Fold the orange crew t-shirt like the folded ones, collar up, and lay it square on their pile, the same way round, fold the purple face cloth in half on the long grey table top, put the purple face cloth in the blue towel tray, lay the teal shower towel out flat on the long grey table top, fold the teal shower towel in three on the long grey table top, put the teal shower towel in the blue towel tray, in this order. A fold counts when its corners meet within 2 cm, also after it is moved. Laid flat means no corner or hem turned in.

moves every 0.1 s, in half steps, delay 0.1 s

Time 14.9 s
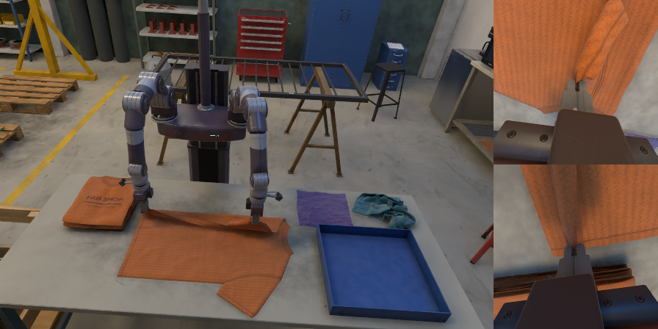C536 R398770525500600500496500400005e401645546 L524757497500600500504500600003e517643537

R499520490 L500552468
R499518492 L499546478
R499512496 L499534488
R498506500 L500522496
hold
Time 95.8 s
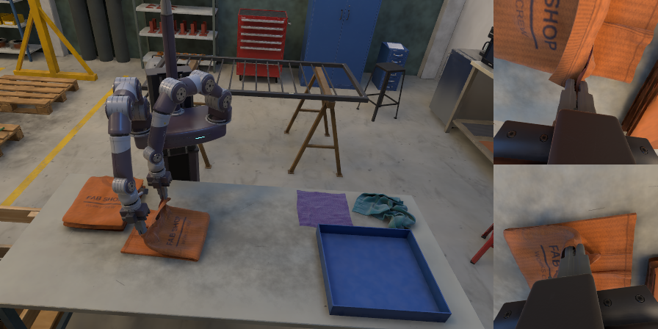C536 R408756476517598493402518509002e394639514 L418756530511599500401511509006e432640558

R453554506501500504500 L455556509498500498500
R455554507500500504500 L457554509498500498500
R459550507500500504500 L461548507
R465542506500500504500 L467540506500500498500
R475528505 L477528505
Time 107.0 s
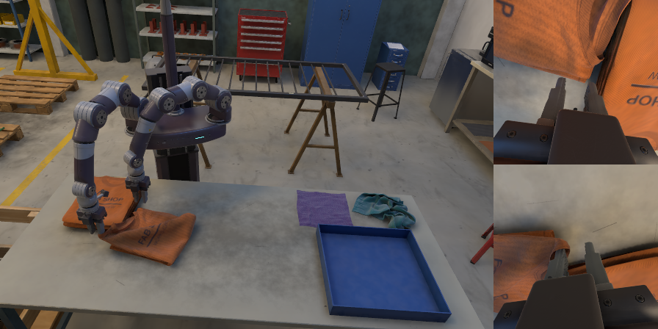C536 R361763483500600500401500514026e370642513 L393760531500600500401500514033e423648561

R502496502500500500487 L500500504500530500500
L501500504498534500500
R504498500500502500496 L502502502498536500504
R506498501 L502502502500536500500
R506498501498500500497 L500500502500536500500
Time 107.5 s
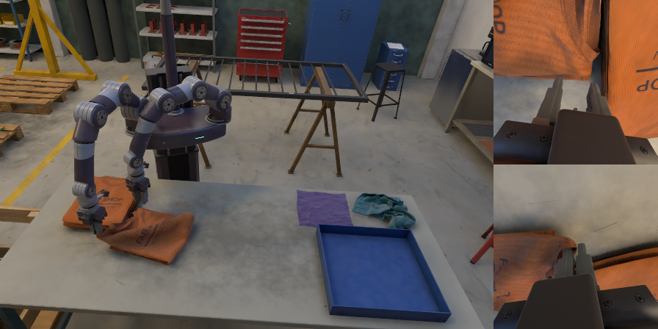C536 R362763483500600500401500515008e370642513 L393761531500600500409500541037e423648562

R506498501 L500500502500534500500
R506498501500502500500 L502502502500534500500
R508496499 L502502502500536500500
R508496499 L502502502500536500503
R508498501 L502502502500534500500
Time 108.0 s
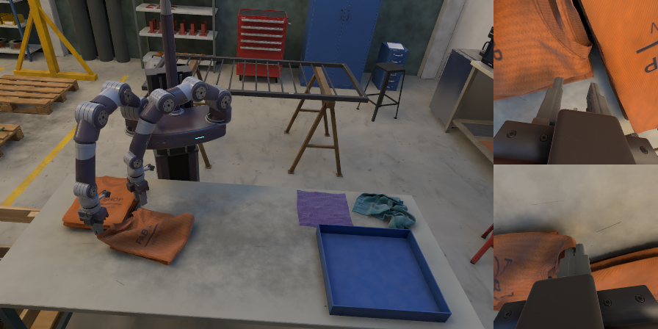C536 R363763483500600500401500516002e371642513 L393762531500600500428500569037e423649561

R508498501 L502502502500534500500
R508498499 L502502502500534500500
R510498499500502500500 L502502502500534500500
R514498500 L502504502500534502500
R516496500498502498500 L501504504500536502503
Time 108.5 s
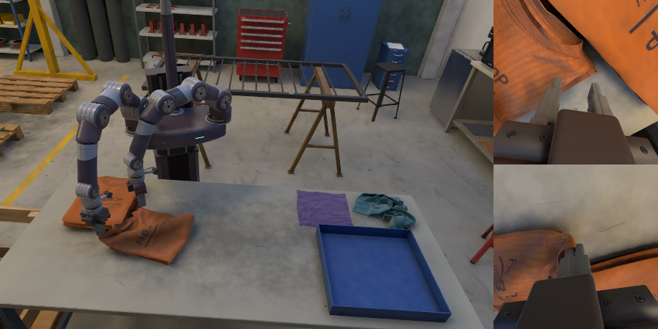C536 R366763482500600500401500517002e373643512 L393763531500600500457500590040e423651561

R516496498 L501504504500536500500
R516498498498500498500 L500504502498534500500
R518498498499502496500 L500504502498534500500
R520498498499502496500 L502504502500534500500
R520498498 L504504502500536500500
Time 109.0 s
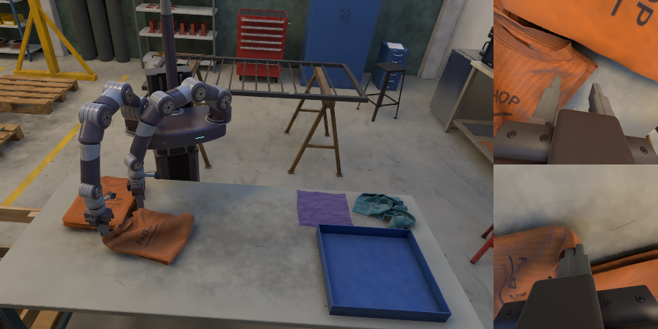C536 R370763481503600499402503518002e375642512 L393765531500600500485500599043e423652561

R523498497499502496500 L504504502500536500500
R523496497 L502504502500534500500
R522496499499502496500 L500504502500532500500
R518498500 L502504502500526500500
R512498499498500498500 L502502502500518500500
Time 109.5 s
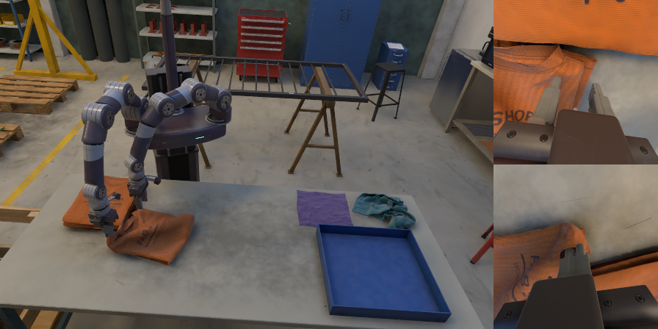C536 R376763480506600498402506519002e378642512 L393766531500600501519499598043e423653561

hold
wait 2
R502498502
L502500502
L502504502
L500510502
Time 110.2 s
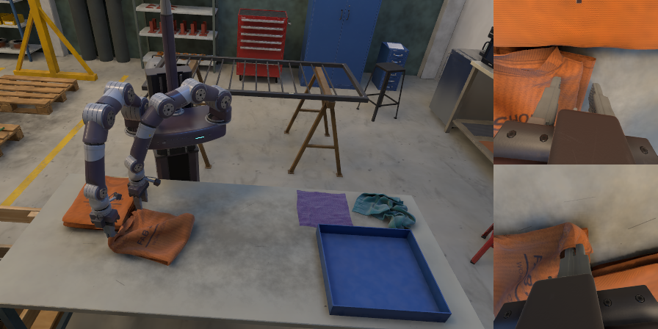C536 R377763479506600498402507519002e378643512 L393767531500600501523499597043e423654560

L498518502
L498524502
L498528502
L496528500498500502500
L498526500
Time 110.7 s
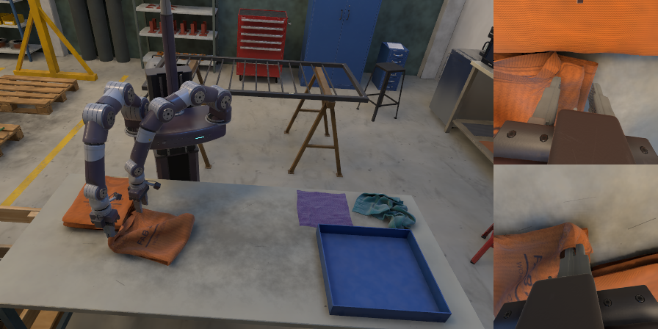C536 R376763479506600498402507519002e378643512 L393772531501600501523499597043e422659560

L498520502
L498512502
L500506502
hold
hold
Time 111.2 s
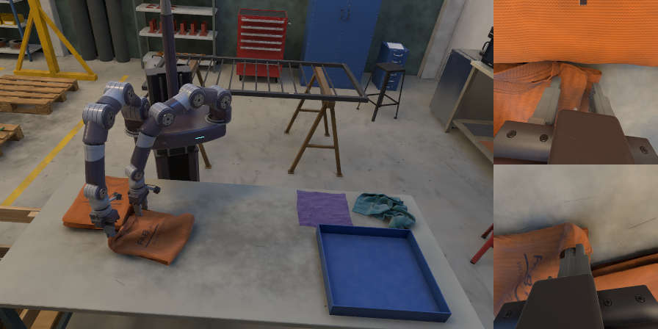C536 R376763479506600498402507519002e378643512 L392778530500600500523500597043e421664560

hold
hold
L500498500500500500494
L500498498500500500489
L500498496
L500498496500500500490
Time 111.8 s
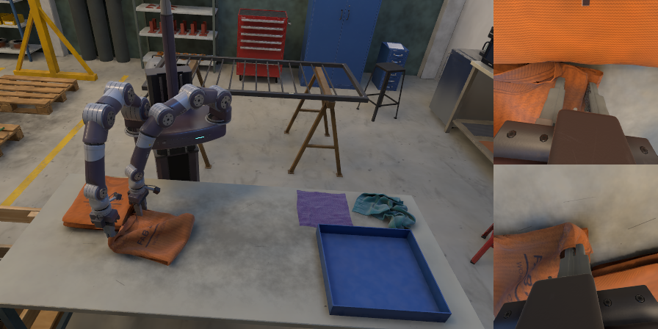C536 R376763479506600498402507519002e378643512 L392778530500600500523500597032e421664560

L500498498500500500490
L500498498500500500497
L499498496
L499498496500500500493
L500498498
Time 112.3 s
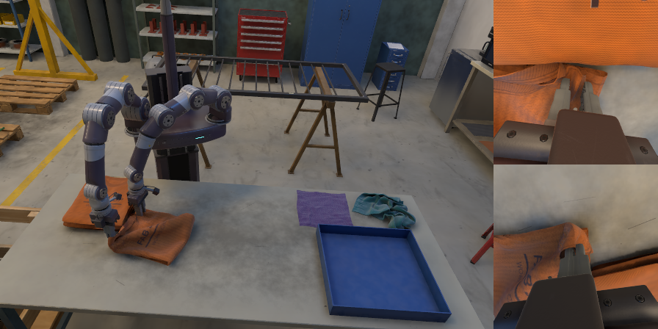C536 R376763479506600498402507519002e378643512 L391778528500600500523499597012e422666559

L500498498498500500494
L500498496498500500494
L499498496
hold
hold
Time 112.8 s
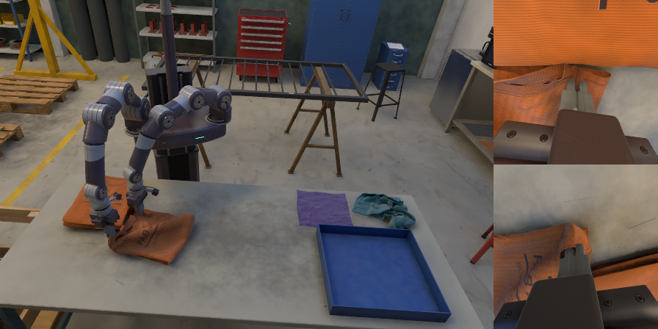C536 R376763479506600498402507519002e378643512 L391777527500600500523500597004e422666559

hold
hold
hold
hold
L502500502
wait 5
R508494503498502498500 L504490502500502500500
R516492502498504498500 L508478501
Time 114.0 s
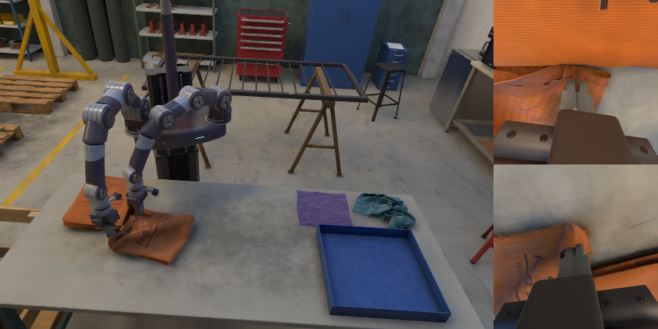C536 R377763479507600497402507520002e378643512 L391777527500600500523500597004e422666559

R528486499497508496500 L514462500500504500500
R543476497495510493500 L522450501
R555468497495506493500 L534440498500502500500
R561460495495502491500 L545434495
R562454491495500491500 L551436494500500498500
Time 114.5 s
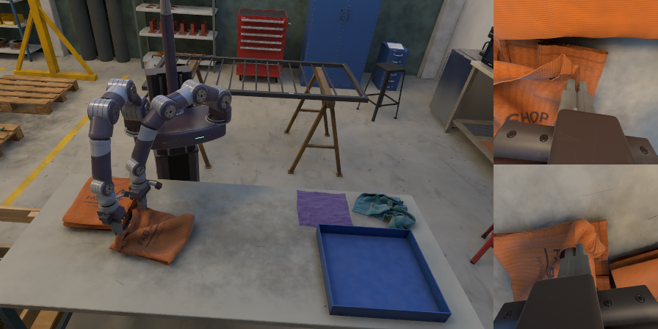C536 R387757478511599493404512525002e383638514 L397765526500600500525500597004e425655558

R562452489497500494500 L556440491
R560450489497500494500 L558444489499500496500
R558448489497500494500 L560446487
R558448489497500494500 L560444489499500496500
R558448489497500494500 L560442489501500494500
